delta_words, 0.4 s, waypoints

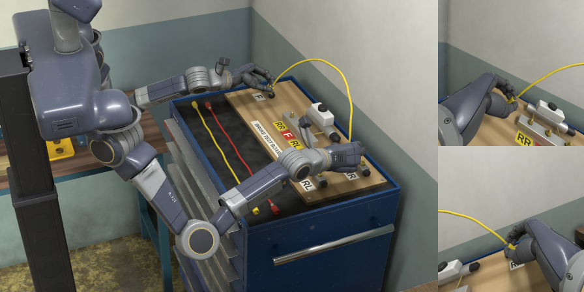R 341 1006 1392, 27 49 83, 96 -21 -20, 9, tips 16 36 124, 23 59 125, 7 60 125, -10 43 56, -22 42 51. L 151 1006 1725, 86 47 -20, -35 26 -90, 9, tips 16 -35 124, 24 -59 125, 7 -60 125, -10 -43 56, -22 -42 51. Base. Camera 1124, -1 58 81, 100 1 0

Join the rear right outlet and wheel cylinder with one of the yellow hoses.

R right 34 down 9 away 16 tipaway 15 cw 5 tipright 1 close 8t501513496i499494498m499493497r500500500l501499502 L right 41 down 9 near 34 tipnear 8 ccw 8 tipright 13 close 9t501486495i499506498m499508497r500500500l500500500 B500500500
